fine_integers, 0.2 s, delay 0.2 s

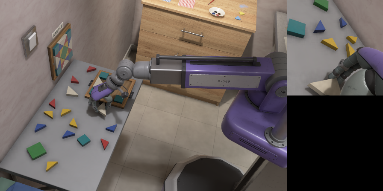R 623 323 46, -6 -6 -100, 73 68 -9, 27, tips 15 26 121, 24 68 123, 6 68 122, -8 28 67, -16 30 58. Base. Camera 115 1016 1071, 29 -62 -73, -84 -53 12
62347,32265,4562,-12412,-28486,1257,2736,1518,2562,12125,2360,6787,12299,608,6809,12247,-792,2827,6739,-1640,3032,5814,0,0,0

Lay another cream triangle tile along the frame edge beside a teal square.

62479,25008,5570,-15043,-27094,1199,1283,1721,4403,11591,2189,5710,12073,603,5840,11925,-797,2857,6462,-1649,3151,5676,13,10,1
